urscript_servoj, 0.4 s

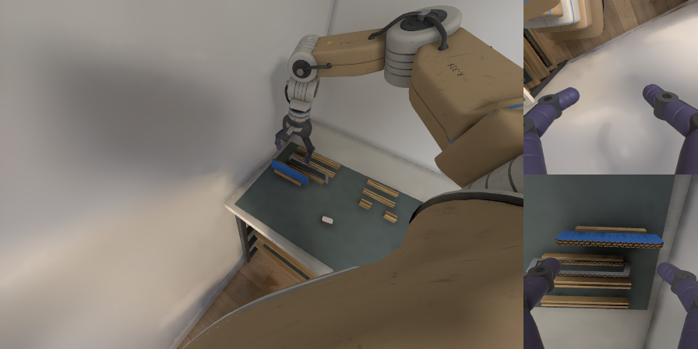R joints 96 40 -116 74 -70 10 102, 447 -387 147, 1 0 -100, 92 39 0, 92, tips 0 -56 147, 0 53 148. L joints 10 143 49 130 -76 74 69, 180 297 503, 0 1 -100, 4 100 1, 60, tips 0 39 146, 0 -38 146. Torso joints 588. Base. Head -31 52. Camera 80 -40 651, 53 -32 -78, -52 -85 0
servoj([1.6825, 0.7056, -2.0170, 1.2976, -1.2211, 0.1705, 1.7754]) # right
rq_move(69) # right
set_thumb([0.000, -0.056, 0.147]) # right
set_index([0.000, 0.053, 0.148]) # right
servoj([0.1748, 2.4911, 0.8518, 2.2635, -1.3305, 1.2839, 1.2040]) # left
rq_move(134) # left
set_thumb([0.000, 0.039, 0.146]) # left
set_index([0.000, -0.038, 0.146]) # left
set_torso([0.588])
set_base([0.000, 0.000, 0.0000])
set_head([-0.5492, 0.8996])

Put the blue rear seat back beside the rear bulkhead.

servoj([1.6642, 0.7019, -2.0189, 1.2840, -1.2057, 0.1654, 1.7690]) # right
rq_move(0) # right
set_thumb([0.000, -0.092, 0.134]) # right
set_index([0.000, 0.094, 0.134]) # right
rq_move(133) # left
set_base([0.000, 0.000, 0.0003])
